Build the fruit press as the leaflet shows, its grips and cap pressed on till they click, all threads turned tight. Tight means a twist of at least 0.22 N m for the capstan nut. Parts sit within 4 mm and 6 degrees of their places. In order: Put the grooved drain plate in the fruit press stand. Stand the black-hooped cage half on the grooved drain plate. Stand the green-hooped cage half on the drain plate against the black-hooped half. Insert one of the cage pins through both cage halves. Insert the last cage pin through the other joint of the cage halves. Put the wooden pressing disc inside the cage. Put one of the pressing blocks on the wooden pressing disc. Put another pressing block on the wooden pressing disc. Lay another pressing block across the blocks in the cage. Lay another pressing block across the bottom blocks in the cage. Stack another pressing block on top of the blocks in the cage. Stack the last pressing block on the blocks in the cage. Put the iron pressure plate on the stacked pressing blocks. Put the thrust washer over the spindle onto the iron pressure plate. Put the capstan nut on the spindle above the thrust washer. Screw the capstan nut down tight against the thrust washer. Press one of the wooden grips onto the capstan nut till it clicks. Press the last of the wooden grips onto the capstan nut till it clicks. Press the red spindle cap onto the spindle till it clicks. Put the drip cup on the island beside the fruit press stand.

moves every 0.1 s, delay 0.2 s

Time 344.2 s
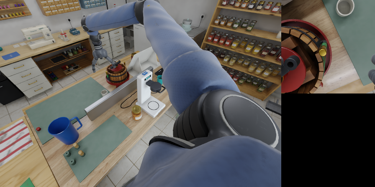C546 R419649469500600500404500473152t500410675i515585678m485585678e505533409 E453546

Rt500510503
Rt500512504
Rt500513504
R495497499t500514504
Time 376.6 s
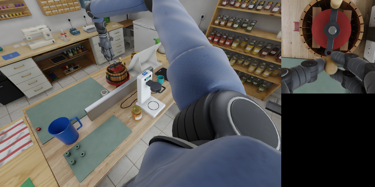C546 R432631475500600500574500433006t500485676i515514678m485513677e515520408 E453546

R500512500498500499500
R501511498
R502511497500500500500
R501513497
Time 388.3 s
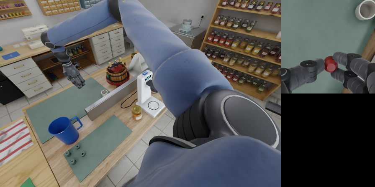C546 R385651422500600500591500460010t500484675i515517677m485516677e486525401 E453546

R540474542500495499500e526486505
R540474542501495499500
R540474542501495499500
R540474542500496499500
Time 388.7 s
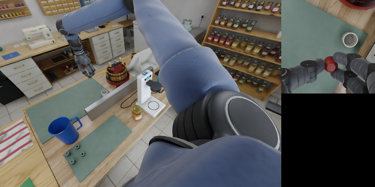C546 R402640441500600500594500466010t500484675i515517677m485515677e500518404 E453546

R540475542500496499500
R541474542501495499500
R540474541501495499500e514491500
R538476540500496500500e509491499
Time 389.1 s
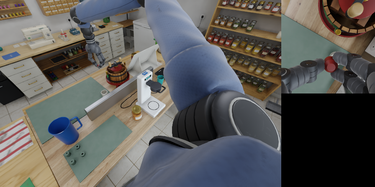C546 R419630459500600500596500473010t500484675i515517677m485515677e511513405 E453546

R533490534500496500500e504500501
R526505527501497499500e501513504
R515516515e498522506
R506519505e497525507
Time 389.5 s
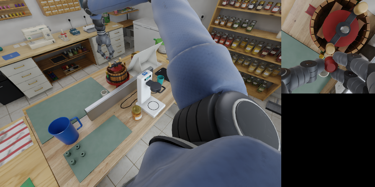C546 R433626475500600500598500478010t500484675i515517677m485515677e516512406 E453546

R501512499e496519505
hold
hold
hold
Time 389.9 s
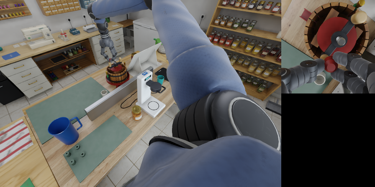C546 R435632476500600500598500478010t500484675i515517677m485515677e517517407 E453546

hold
hold
hold
hold
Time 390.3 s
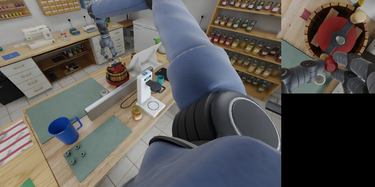C546 R434632477500600501598500478010t500484675i515517677m485515677e517517408 E453546

R500498497
hold
hold
R500498498
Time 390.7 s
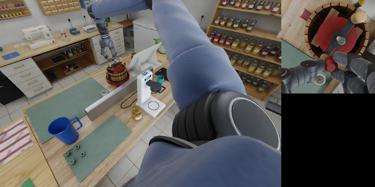C546 R434632476500600501598500478010t500484675i515517677m485515677e517517408 E453546

R504499503500499499500
R511500513500499498500
R515501518500500497500
R515501518500501496500
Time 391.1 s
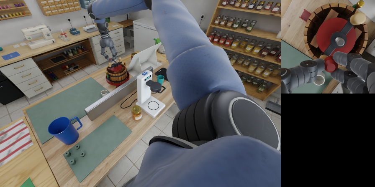C546 R436632479502600500598498479010t500484675i515517677m485515677e516518408 E453546

R511500512501500497500
R505498504t500530484i500471486m500474487
R502500499
R501504497
